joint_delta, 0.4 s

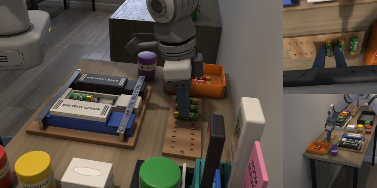R joints 47 45 87 9 38 146, 519 -460 37, 19 -6 -98, 33 94 1, 21. Torso joints 451. Camera 350 -929 376, 14 83 -53, 99 -15 2

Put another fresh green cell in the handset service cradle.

R499514496502489498500
